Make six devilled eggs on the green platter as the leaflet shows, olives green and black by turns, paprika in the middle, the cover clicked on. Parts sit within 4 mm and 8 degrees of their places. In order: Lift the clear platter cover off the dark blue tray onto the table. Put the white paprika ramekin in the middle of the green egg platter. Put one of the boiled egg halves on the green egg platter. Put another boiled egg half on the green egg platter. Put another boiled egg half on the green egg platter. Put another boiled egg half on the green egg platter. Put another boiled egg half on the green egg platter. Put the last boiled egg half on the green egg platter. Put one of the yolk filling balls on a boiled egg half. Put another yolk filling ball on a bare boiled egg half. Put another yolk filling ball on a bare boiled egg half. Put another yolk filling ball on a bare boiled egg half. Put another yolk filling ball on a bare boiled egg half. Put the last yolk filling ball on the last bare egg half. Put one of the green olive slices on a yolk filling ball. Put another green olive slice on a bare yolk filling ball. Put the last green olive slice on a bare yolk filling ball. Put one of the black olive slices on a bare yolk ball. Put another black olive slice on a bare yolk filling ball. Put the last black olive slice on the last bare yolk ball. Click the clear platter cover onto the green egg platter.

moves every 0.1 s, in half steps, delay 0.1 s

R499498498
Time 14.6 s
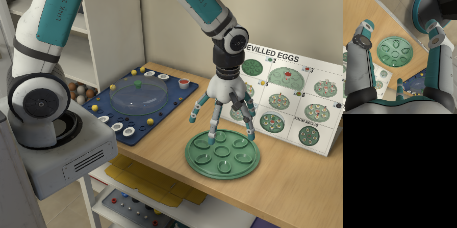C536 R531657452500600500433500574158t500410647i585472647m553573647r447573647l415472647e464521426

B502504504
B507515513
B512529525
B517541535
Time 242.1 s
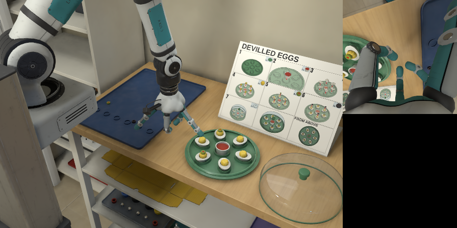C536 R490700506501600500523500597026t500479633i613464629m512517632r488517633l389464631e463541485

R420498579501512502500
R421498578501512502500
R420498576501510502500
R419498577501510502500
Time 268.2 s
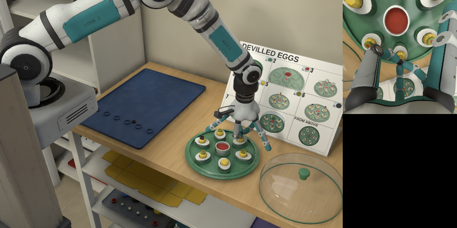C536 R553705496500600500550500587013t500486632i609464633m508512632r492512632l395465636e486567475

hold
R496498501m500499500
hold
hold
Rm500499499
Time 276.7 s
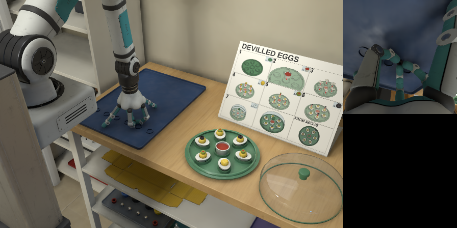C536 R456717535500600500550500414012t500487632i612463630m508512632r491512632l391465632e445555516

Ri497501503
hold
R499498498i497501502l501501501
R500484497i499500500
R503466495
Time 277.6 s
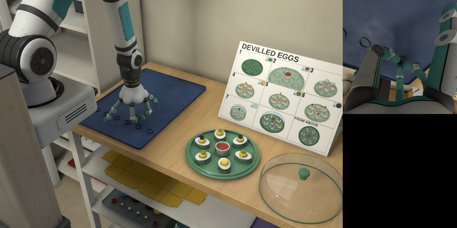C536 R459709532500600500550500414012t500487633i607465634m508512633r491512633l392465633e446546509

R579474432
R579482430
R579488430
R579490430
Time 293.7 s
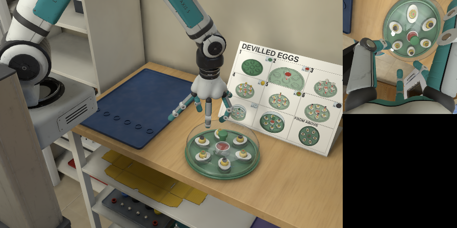C536 R520672482500600502550502414073t500455647i613463629m526536646r474536646l387463629e459530464

R474492493
hold
hold
hold
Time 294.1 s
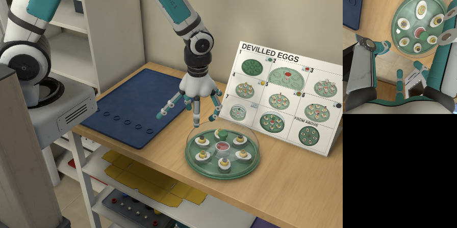C536 R514670480499600502550502414075t500455647i613463629m527537646r473537647l387463629e454526463

hold
hold
R497498497
R499498496
hold
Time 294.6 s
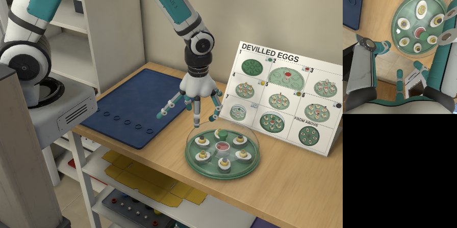C536 R514670480499600502550502414075t500455647i613463629m526537646r473537647l387463629e455526463

hold
hold
hold
hold
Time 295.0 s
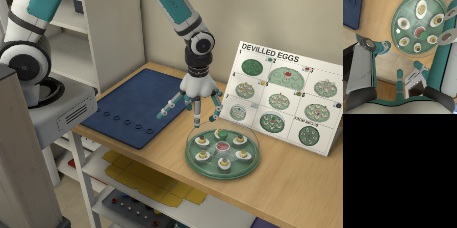C536 R514670480499600502550502414075t500455647i613463629m527537646r473537647l387463629e455526463

hold
hold
hold
hold
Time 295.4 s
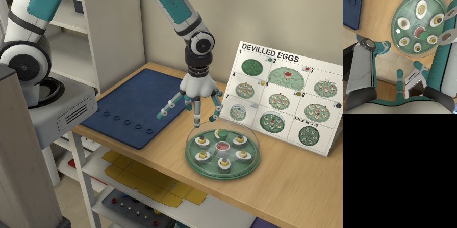C536 R514670480499600502550502414075t500455647i613463629m527537646r473537647l387463629e455526463

done
